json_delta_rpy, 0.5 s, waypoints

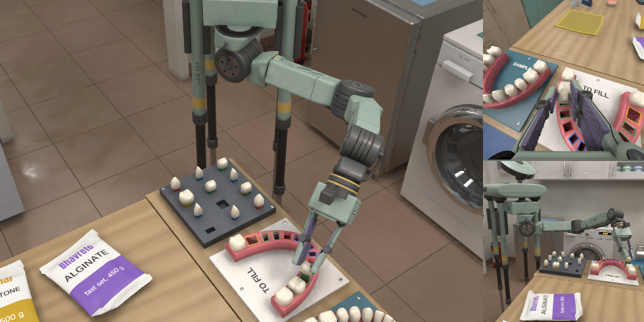R 914 192 73, 66 -37 -66, -49 -87 -1, 23. Base. Camera 1604 106 933, -75 -5 -66, -8 100 1

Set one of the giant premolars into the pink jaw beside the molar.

{"arm": {"position": {"x": -1.1, "y": -0.1, "z": -14.4}, "grip": 0.00}, "base": {"forward": 0.0, "left": -0.1, "turn_left": 0.0}}
